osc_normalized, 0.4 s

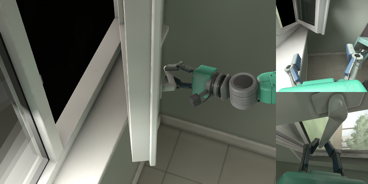R 647 -244 1379, 93 28 -22, 31 -30 90, 18. L 548 188 1075, 21 -97 -10, -91 -23 34, 116. Camera 156 351 2355, 42 -40 -81, -71 -71 -1

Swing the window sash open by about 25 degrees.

[-0.110, 0.093, -0.106, 0.294, 0.359, -0.005, 1.00, 0.001, 0.003, 0.000, 0.000, 0.000, 0.000, -1.00]
